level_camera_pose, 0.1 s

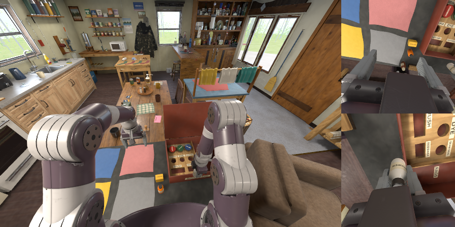R 162 712 310, 0 100 0, -13 0 99, 37. L -194 539 384, 0 100 0, 99 0 13, 94. Base. Camera 895, 0 63 77, 100 0 0
R541678327500600500487500599037 L452635346500600500599500513094 B500500500

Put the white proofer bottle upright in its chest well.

R536677333500600500488500599033
